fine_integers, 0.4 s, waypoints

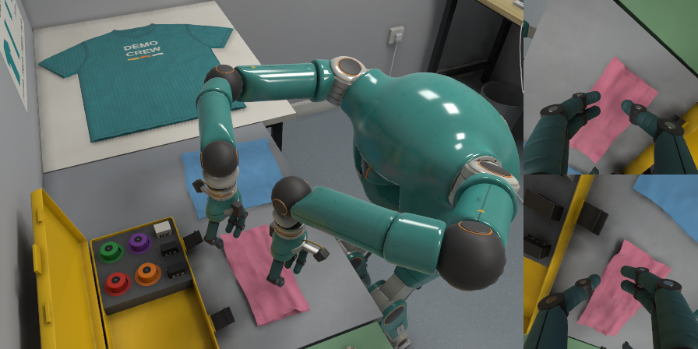R 547 -33 858, 0 0 -100, -91 -42 0, 28, tips 0 -23 145, 12 22 146, -12 22 147. L 477 116 857, 0 0 -100, 90 43 0, 28, tips 0 23 145, 12 -22 147, -12 -22 146. Base. Camera 790 581 1689, -34 -63 -70, -88 48 0
54697,-3274,85763,-26455,16884,17,2757,0,-2294,14519,1151,2182,14622,-1152,2163,14706,47734,11628,85744,16772,26557,50,2845,0,2343,14522,1152,-2219,14667,-1151,-2204,14633,0,0,0

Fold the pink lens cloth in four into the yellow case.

54988,108,85356,-29513,10434,118,2772,0,-2299,14513,1152,2184,14611,-1151,2151,14711,45025,8504,85308,10314,29466,42,2835,0,2313,14514,1151,-2230,14675,-1151,-2219,14637,6,0,0
